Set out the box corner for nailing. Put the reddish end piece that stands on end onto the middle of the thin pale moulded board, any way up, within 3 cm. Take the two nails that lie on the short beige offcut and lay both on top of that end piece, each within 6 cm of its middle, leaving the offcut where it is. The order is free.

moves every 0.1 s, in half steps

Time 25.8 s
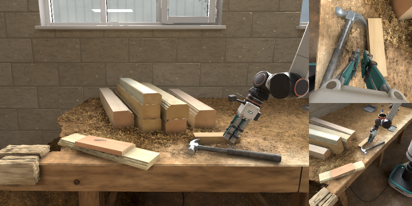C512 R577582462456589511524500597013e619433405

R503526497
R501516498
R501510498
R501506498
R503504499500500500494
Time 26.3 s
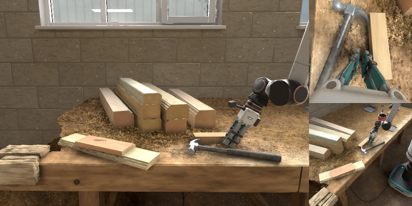C512 R577587462456589511524500597013e619437407

R503504499500500500494
R503504499500500500494
R501502496500500500494
hold
hold
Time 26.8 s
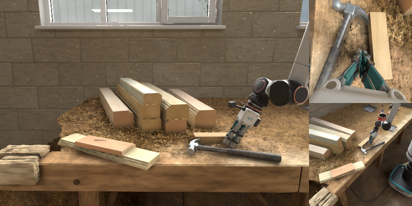C512 R577587462456589511524500597002e619437407

R501498498
R501488498
R501474498
R501458498
R499450497
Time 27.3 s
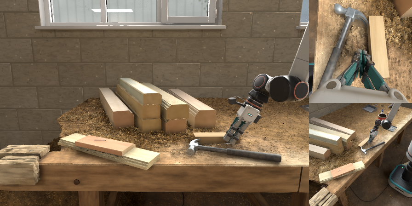C512 R577583462456589511524500597002e619433405

R495450496
R492456497
R496474499
R500490500
hold
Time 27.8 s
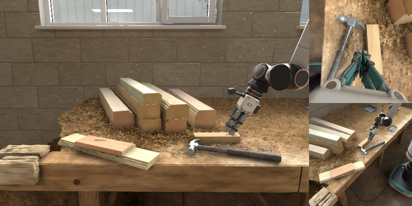C512 R576574462456589511524500597002e620427400

hold
hold
hold
hold
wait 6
R474484495
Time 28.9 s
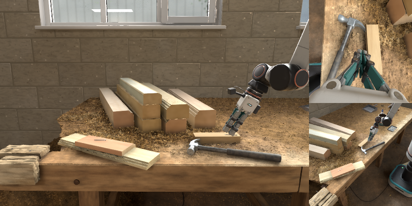C512 R576574462456589511524500597002e620427400

R446470491500498500500
R422464487
R409464487
R403470487501498503500
R398476487
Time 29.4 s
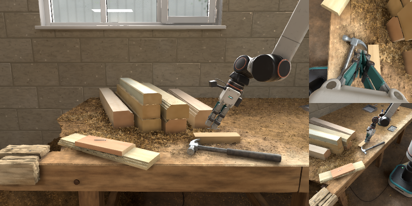C512 R553566459456589510522500597002e610422392

R396484487501498504500
R396490487501496504500
R396492487
R397492485501498503500
R397492485501498503500
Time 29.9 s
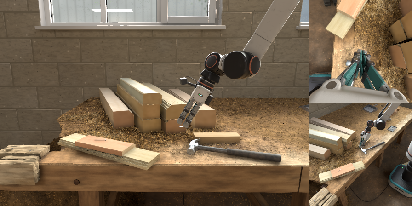C512 R524564456455589509520500598002e597425387

R395492486501496504500
R395490486
R396490487501498504500
R397492485501496503500
R396492487501496503500
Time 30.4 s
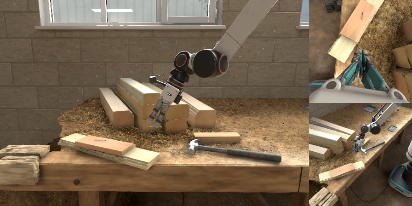C512 R494562452453588508517500599002e585432384

R396492487
R396492487501498504500
R396496487
R400502488501498503500
R413522488
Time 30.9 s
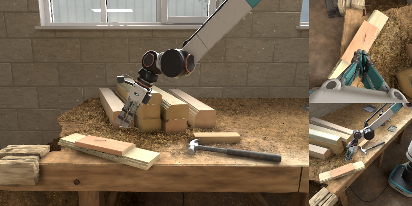C512 R468562449452588507515501599002e572444381

R427542491
R450550493
R473550497501500503500
R490540499
R496528499
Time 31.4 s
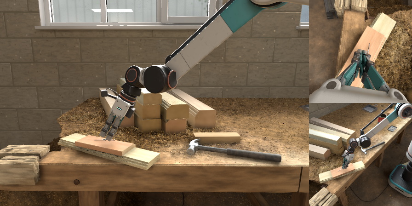C512 R452575448451587507514500599002e564460382

R499516497
R501506498500500500512
R501500498
hold
hold
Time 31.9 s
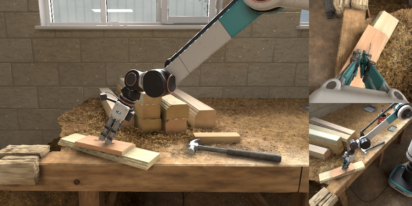C512 R451577447451587507514500599014e564462382

hold
hold
hold
hold
R504472499
R509440499500500500540
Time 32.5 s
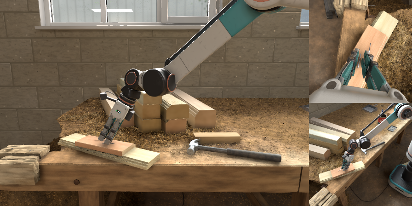C512 R451575448451587507514500599018e564460382

R524416493500500500540
R537408492502500501540
R542414494501500503540
R541428493499500502540
R534442495500500500540
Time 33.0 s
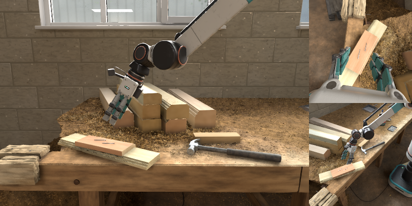C512 R460553446450587507514500599079e573440378

R527456495500500500540
R516476497500500500522
R505490498
hold
hold
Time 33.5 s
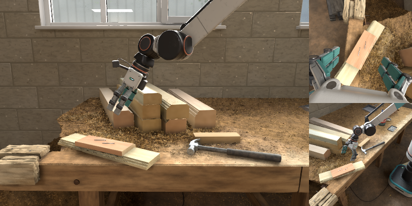C512 R464548446451587507514500599120e576435377

hold
hold
hold
hold
hold
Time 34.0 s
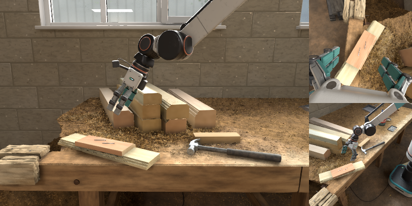C512 R464548446451587507514500599120e576435377

hold
hold
hold
hold
hold
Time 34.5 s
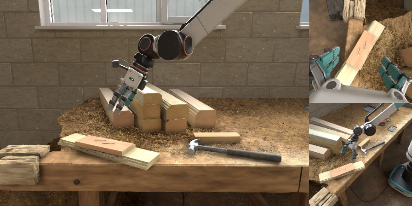C512 R464548446451587507514500599120e576435377

done
